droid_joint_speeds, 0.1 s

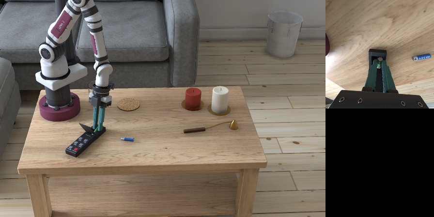R joints -15 28 144 124 -20 -23, 241 1 33, 6 -25 -97, 97 23 0, 13. Camera 1428 -952 1147, -55 62 -56, 74 67 1

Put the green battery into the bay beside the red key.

[0.01, 0.01, -0.01, -0.02, 0.01, 0.01, 0.65]
